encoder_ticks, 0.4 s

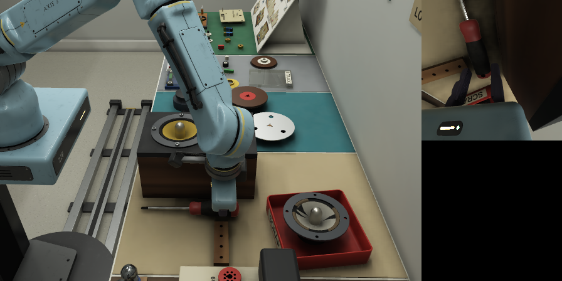R joints 8 52 -27 93 26 64 -76, 568 -185 50, -1 25 -97, -4 97 25, 38. Torso joints 522. Base. Camera 570 -805 641, -3 80 -60, 100 4 -1
2134,2644,1742,3108,2340,2772,1181,38,522,0,0,2048

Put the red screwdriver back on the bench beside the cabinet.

2047,2539,1653,3152,2267,2717,1267,72,522,0,0,2048
